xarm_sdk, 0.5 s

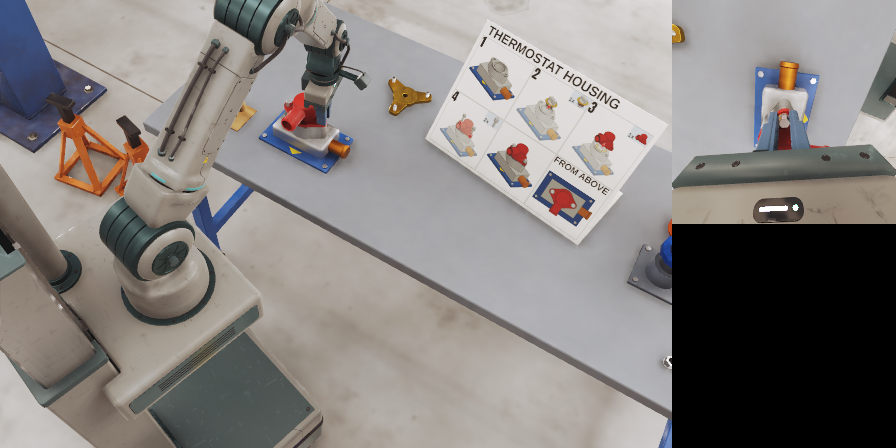R 552 131 111, 1 1 -100, -89 -45 -1, 14. Base. Camera -93 -567 1144, 38 38 -84, 73 -68 2
arm.set_servo_cartesian([551.8, 130.5, 111.2, -179.5, 0.3, -63.1])
arm.set_gripper_position(104)
base.move(0.0, 0.0, 0.0)

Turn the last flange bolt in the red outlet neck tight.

arm.set_servo_cartesian([548.7, 130.3, 110.2, -179.7, 0.4, -94.0])
arm.set_gripper_position(220)
